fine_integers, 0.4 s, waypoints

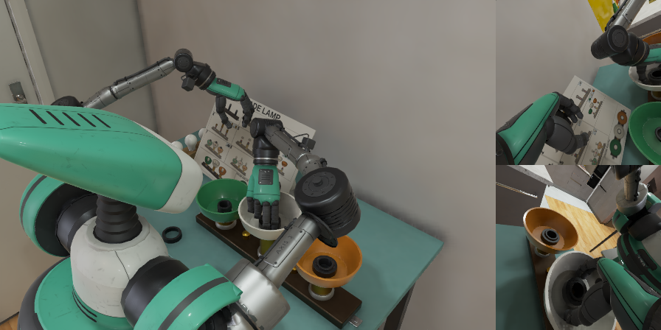R 419 -10 144, 0 0 -100, -75 -66 0, 69, tips 15 5 124, 23 89 125, 6 89 126, -10 40 66, -22 39 59. L 538 230 274, 10 -10 -99, -70 70 -15, 27, tips 15 -25 125, 21 -68 125, 4 -67 125, -13 -68 122, -27 -71 109. Base. Camera -137 -504 823, 57 59 -57, 71 -70 -1
41910,-969,14434,-28614,12920,2,6932,1451,450,12445,2330,8902,12548,610,8862,12566,-1002,4001,6583,-2160,3938,5916,53803,22974,27390,-11711,28465,-2096,2726,1516,-2536,12454,2081,-6790,12541,397,-6735,12519,-1261,-6831,12176,-2727,-7065,10907,0,0,0

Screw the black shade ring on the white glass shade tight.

41982,-1011,14405,-28622,12920,2,6053,1451,950,12445,2330,8502,12548,610,8362,12566,-1007,3999,6572,-2135,3937,5887,53868,22911,27333,-11712,28471,-2079,2713,1526,-2534,12445,2078,-6856,12539,354,-6746,12536,-1261,-6888,12163,-2732,-7049,10907,6,-9,0
